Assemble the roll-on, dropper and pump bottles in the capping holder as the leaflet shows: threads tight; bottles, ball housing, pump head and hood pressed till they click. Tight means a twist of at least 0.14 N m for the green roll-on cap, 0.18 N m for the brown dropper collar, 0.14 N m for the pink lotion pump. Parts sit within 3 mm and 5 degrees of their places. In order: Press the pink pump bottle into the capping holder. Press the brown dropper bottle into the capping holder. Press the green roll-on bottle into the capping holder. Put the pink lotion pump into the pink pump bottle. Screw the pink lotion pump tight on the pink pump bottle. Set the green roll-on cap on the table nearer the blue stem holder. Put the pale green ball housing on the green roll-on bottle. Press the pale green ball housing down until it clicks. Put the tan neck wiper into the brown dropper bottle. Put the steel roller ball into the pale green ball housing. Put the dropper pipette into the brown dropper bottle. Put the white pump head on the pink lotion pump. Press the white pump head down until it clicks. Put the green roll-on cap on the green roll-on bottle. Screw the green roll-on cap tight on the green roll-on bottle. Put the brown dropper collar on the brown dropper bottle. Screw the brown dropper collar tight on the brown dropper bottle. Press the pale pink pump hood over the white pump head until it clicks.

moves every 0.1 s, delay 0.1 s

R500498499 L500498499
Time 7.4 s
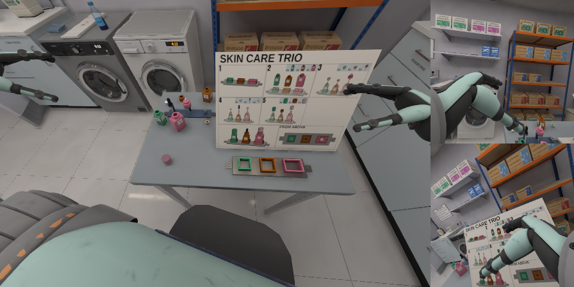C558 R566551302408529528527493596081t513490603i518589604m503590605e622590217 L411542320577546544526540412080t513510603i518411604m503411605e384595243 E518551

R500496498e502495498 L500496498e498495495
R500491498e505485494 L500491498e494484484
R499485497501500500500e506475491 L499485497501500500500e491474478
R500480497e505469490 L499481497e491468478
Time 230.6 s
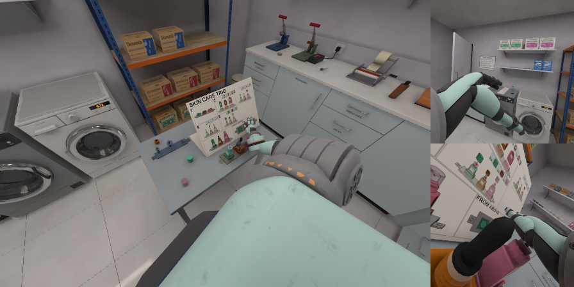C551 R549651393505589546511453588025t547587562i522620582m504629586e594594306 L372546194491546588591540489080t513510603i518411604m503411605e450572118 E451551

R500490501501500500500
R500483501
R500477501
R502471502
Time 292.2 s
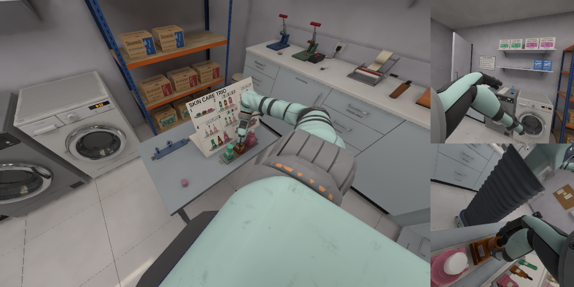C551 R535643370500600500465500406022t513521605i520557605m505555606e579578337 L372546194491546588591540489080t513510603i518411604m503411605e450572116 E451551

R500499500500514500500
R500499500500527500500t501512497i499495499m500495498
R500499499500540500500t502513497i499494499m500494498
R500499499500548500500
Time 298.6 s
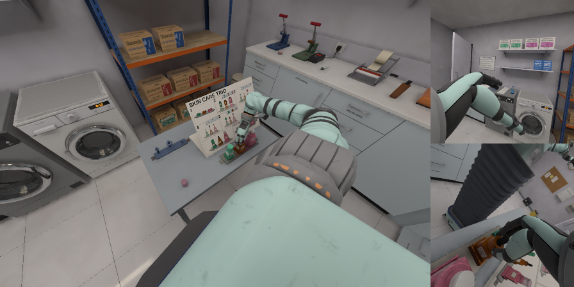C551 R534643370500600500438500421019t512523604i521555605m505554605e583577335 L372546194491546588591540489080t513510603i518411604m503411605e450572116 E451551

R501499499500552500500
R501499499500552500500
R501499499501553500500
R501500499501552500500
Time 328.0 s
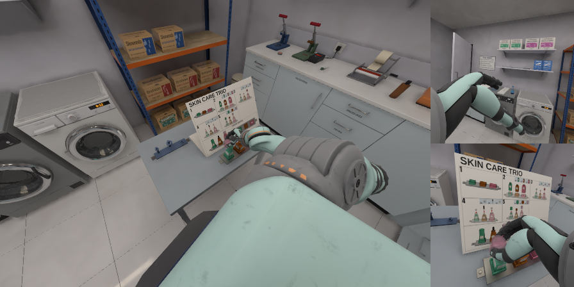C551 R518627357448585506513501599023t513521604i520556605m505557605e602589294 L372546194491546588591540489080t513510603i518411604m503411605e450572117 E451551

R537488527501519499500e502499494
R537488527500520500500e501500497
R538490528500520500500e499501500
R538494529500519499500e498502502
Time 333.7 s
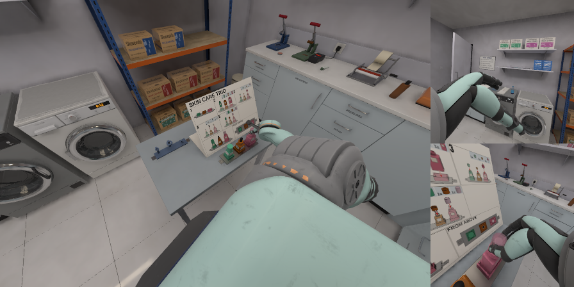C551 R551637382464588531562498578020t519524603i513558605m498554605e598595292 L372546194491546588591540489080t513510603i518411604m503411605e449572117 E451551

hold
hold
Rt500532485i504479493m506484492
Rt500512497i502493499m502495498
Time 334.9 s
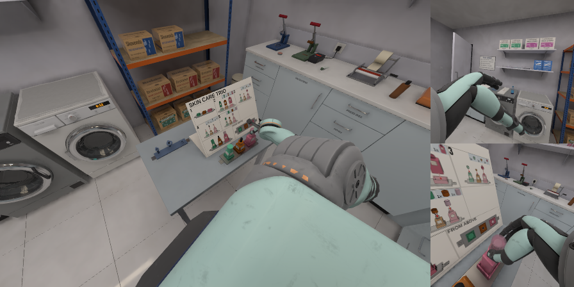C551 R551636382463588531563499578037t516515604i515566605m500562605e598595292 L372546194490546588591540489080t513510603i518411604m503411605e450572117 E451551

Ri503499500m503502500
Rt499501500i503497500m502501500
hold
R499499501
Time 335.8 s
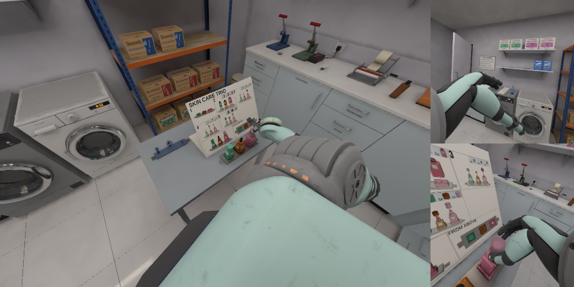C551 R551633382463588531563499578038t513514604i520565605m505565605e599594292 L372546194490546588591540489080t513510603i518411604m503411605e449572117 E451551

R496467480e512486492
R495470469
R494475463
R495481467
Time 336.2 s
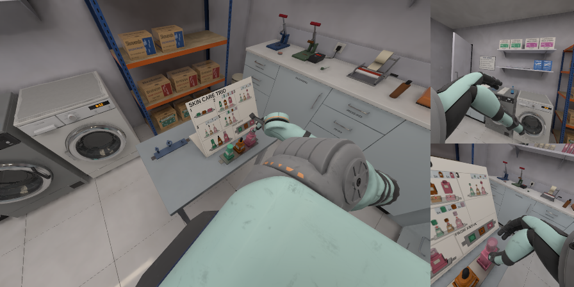C551 R550620371463588531563498578038t513514604i520565605m505565605e603589288 L372546194490546588591540489080t513510603i518411604m503411605e449572116 E451551

R496488475
R497494487
hold
hold
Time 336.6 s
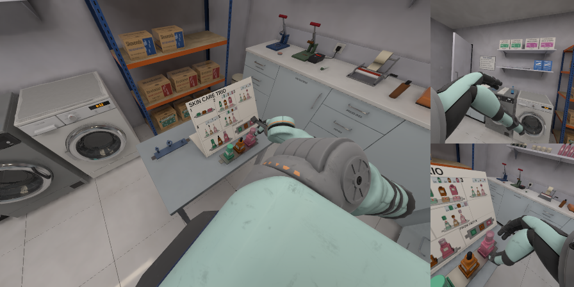C551 R548615362463588531563498578038t512514604i520565605m505565605e604588281 L372546194490546588591540489080t513510603i518411604m503411605e449572117 E451551

R500499502
R500499501
hold
hold
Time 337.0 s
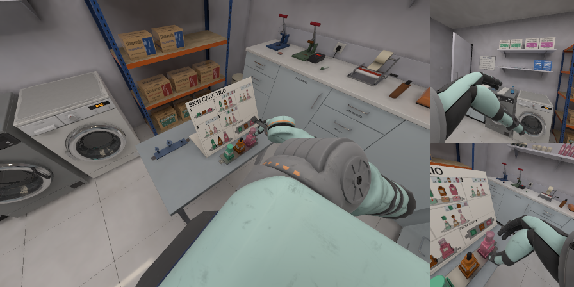C551 R548615362463588531563499578038t512514604i520565605m505565605e604588281 L372546194490546588591540489080t513510603i518411604m503411605e449572117 E451551

hold
hold
hold
hold
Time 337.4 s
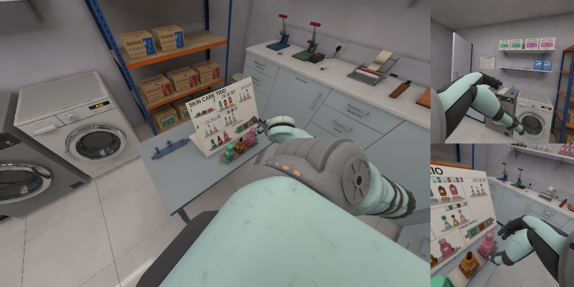C551 R548615362463588531563499578038t512514604i520565605m505565605e604588281 L372546194491546588591540489080t513510603i518411604m503411605e449572117 E451551

hold
hold
hold
hold
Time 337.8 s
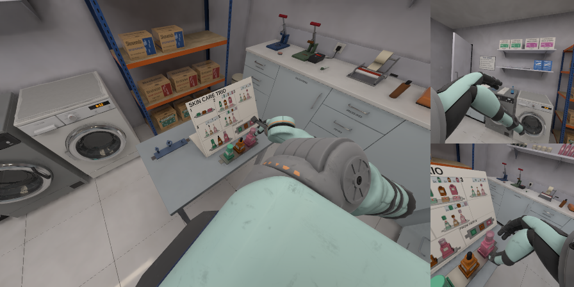C551 R548615362463588531563499578038t513514604i520565605m505565605e604588281 L372546194491546588591540489080t513510603i518411604m503411605e449572117 E451551

done
